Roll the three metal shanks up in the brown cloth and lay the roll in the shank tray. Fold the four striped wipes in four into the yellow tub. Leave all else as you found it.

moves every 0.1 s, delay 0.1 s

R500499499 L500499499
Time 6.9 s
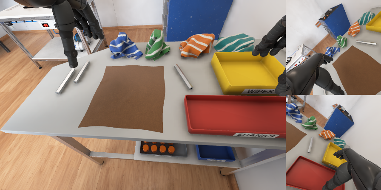C551 R563543300500600500524500597096t515488623i521606624m504606625r487607622l472604602e622520238 L468535318500600500476500403096t515512623i521394624m504394625r487393622l472396602e391518282 E514533

B500505504
B500518515
B499534528
B498545538
B498549541
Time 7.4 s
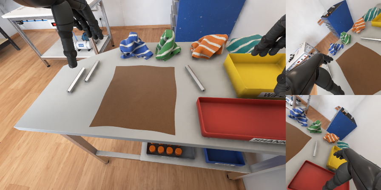C550 R562543300499600500524500597096t515488623i521606624m504606625r487607622l472604602e623520236 L467535318499600500476500403096t515512623i521394624m504394625r487393622l472396602e392519283 E514533

B499545537
B499532526
B500514512
hold
hold
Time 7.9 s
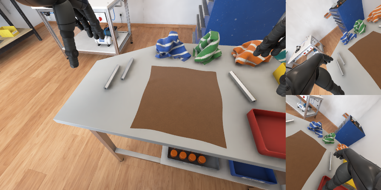C551 R564543299501600500524500597096t515488623i521606624m504606625r487607622l472604602e624520237 L469535318501600500476500403096t515512623i521394624m504394625r487393622l472396602e393518282 E514533

hold
hold
hold
hold
hold
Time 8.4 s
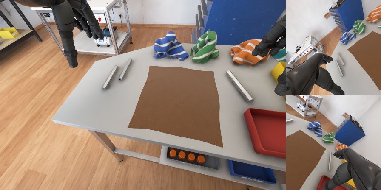C551 R563543300500600500524500597096t515488623i521606624m504606625r487607622l472604602e622520238 L468535318500600500476500403096t515512623i521394624m504394625r487393622l472396602e391518282 E514533

hold
hold
hold
R500500499 L500500499
hold
Re500497499 Le499497498
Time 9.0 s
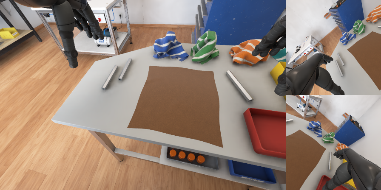C551 R563543300500600500524500597096t515488623i521606624m504606625r487607622l472604602e622520238 L468535318500600500476500403096t515512623i521394624m504394625r487393622l472396602e391518282 E514533

Re500494497 Le498494497
R500499499e500492496 L500499499e497491496
Re500491496 Le497491495
Re500490495 Le497489495
Re500489494 L500501500e497489495
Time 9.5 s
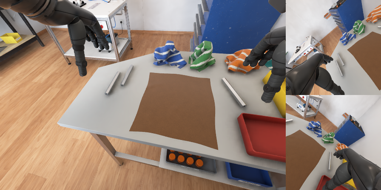C549 R564549303500600500524500597096t515488623i521606624m504606625r487607622l472604602e623523239 L469541322500600500476500403096t515512623i521394624m504394625r487393622l472396602e390521284 E514533

R500499500e500486493 Le496485493
Re500487494 Le496485493
R500500499e499485493 Le496483492
Re499486494 Le496485493
Re499487495 Le497486494
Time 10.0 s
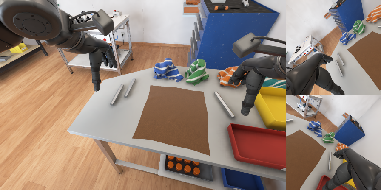C545 R566564312500600500525500597096t515488623i521606624m504606625r487607622l472604602e625530244 L472556331500600500475500403096t515512623i521394624m504394625r487393622l472396602e391528290 E514533

Re499487495 Le498486495
R500499499e499487495 Le498486495
Re499487495 Le498486495
Re499488496 Le499487496
R500499499e499489497 Le499488497
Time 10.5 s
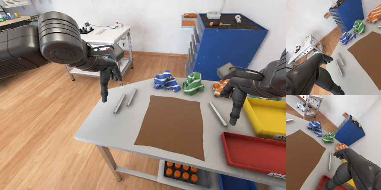C542 R568576318500600500525500597096t515488623i521606624m504606625r487607622l472604602e626535247 L473568337500600500475500403096t515512623i521394624m504394625r487393622l472396602e391533294 E514533

Re498487496 Le499486496
Re498487496 Le499486496
Re498488497 Le499486497
R500499499e498486497 L500498499e499483497
R500498499e498484497 Le500482497
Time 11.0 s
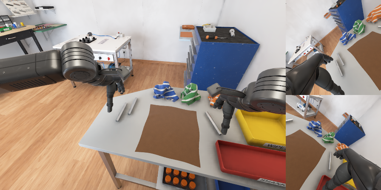C539 R569586324500600500525500597096t515488623i521606624m504606625r487607622l472604602e627539251 L475578343500600500475500403096t515512623i521394624m504394625r487393622l472396602e392536298 E514533

Re498485497 Le500483497
Re498488498 Le501487498
R500499499e499491499 L500498499e500490499
Re499493499 Le500492499
R500497499
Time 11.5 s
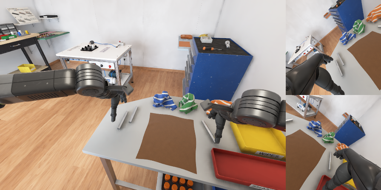C537 R571599329500600500525500597096t515488623i521606624m504606625r487607622l472604602e627545255 L476590348500600499475499403096t515512623i521394624m504394625r487393622l472396602e394541302 E514533

hold
Re500497500 Le500497500
hold
hold
hold
